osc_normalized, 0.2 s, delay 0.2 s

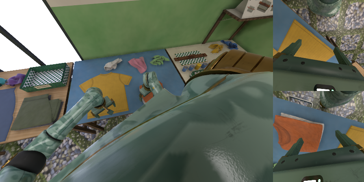R 273 -307 888, 0 0 -100, 0 100 0, 110. L 349 -9 923, 0 0 -100, 0 100 0, 110. Base. Head -40 60. Camera 78 -42 1515, 38 -32 -87, -64 -77 0

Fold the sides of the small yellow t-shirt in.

[0.000, 0.000, 0.000, 0.000, 0.000, 0.000, -1.00, 0.000, 0.000, 0.000, 0.000, 0.000, 0.000, -1.00, 0.135, -0.011, 0.038, 0.000, 0.000]
